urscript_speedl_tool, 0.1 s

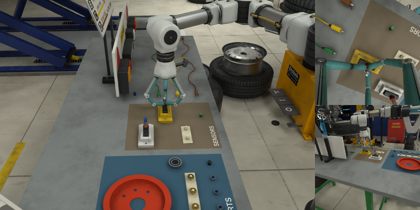R 22 624 891, 0 100 0, -5 0 -100, 8, tips 0 -10 166, 9 3 166, -9 7 167. Base. Camera 652, -1 56 83, 100 1 0

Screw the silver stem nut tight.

speedl(in_tool([0.000, 0.000, 0.000, 0.00, 0.00, 0.79]), a=5)
rq_move(255)
set_thumb([0.000, 0.000, 0.000])
set_index([0.000, 0.000, 0.000])
set_middle([-0.002, -0.015, -0.002])
set_base([0.000, 0.000, 0.00])
